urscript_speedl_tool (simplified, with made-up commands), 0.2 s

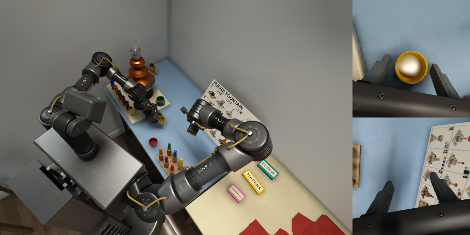R 141 896 533, 9 94 34, 47 -34 81, 68. L -54 1091 698, 49 87 7, 14 0 -99, 74. Base. Camera 1867, 3 83 55, 100 -4 0

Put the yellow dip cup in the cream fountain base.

right: speedl(in_tool([0.000, 0.000, 0.000, 0.00, 0.00, 0.00]), a=5)
right: rq_move(98)
left: speedl(in_tool([-0.006, -0.001, 0.016, 0.00, 0.00, 0.00]), a=5)
left: rq_move(84)
set_base([0.000, 0.000, 0.00])
